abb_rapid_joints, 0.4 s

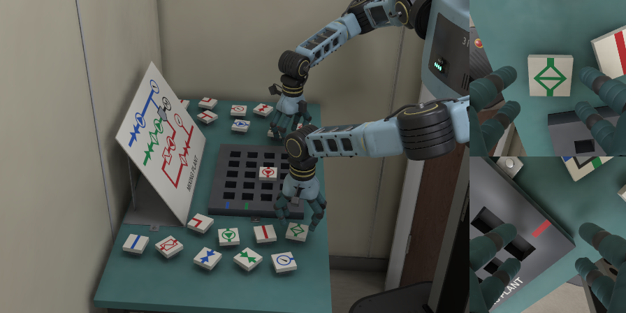R joints -15 67 -8 116 -121 79 6, 351 -370 856, 2 1 -100, -93 -37 -2, 53, tips 19 -34 131, 19 35 131, -19 35 131, -19 -35 131. L joints 83 4 -116 69 -88 63 32, 477 -10 848, 0 0 -100, 82 -57 0, 53, tips 19 35 131, 19 -35 131, -19 -35 131, -19 35 131. Torso joints 768. Base. Camera 983 1032 1808, -26 -79 -56, -95 32 -1
T_ROB_R: MoveAbsJ [-14.6,67.0,-7.8,116.3,-120.7,79.3,5.5], vmax, fine, tool0;
T_ROB_R: g_MoveTo 53.3;
T_ROB_R: Set_thumb [18.6,-34.5,130.5];
T_ROB_R: Set_index [18.6,35.0,131.1];
T_ROB_R: Set_middle [-18.6,34.7,130.7];
T_ROB_R: Set_ring [-18.6,-34.9,130.9];
T_ROB_L: MoveAbsJ [82.7,3.7,-116.1,69.2,-87.6,62.6,32.0], vmax, fine, tool0;
T_ROB_L: g_MoveTo 53.1;
T_ROB_L: Set_thumb [18.6,34.7,130.9];
T_ROB_L: Set_index [18.6,-34.6,130.9];
T_ROB_L: Set_middle [-18.6,-34.6,130.9];
T_ROB_L: Set_ring [-18.6,35.0,131.0];
Set_torso [767.6];
Set_base [0.0,0.0,0.0];

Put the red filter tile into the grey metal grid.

T_ROB_R: MoveAbsJ [-54.0,61.4,29.3,119.5,-119.1,75.1,-53.0], vmax, fine, tool0;
T_ROB_R: g_MoveTo 53.5;
T_ROB_R: Set_thumb [18.6,-34.7,130.5];
T_ROB_R: Set_index [18.6,34.7,131.0];
T_ROB_R: Set_middle [-18.6,35.0,130.8];
T_ROB_R: Set_ring [-18.6,-35.2,130.9];
T_ROB_L: MoveAbsJ [82.8,3.7,-116.1,69.3,-87.6,62.6,32.1], vmax, fine, tool0;
T_ROB_L: g_MoveTo 53.7;
T_ROB_L: Set_thumb [18.6,34.9,130.9];
T_ROB_L: Set_index [18.6,-35.8,130.8];
T_ROB_L: Set_middle [-18.6,-35.8,130.8];
T_ROB_L: Set_ring [-18.6,34.9,131.8];
Set_base [0.1,0.1,0.0];
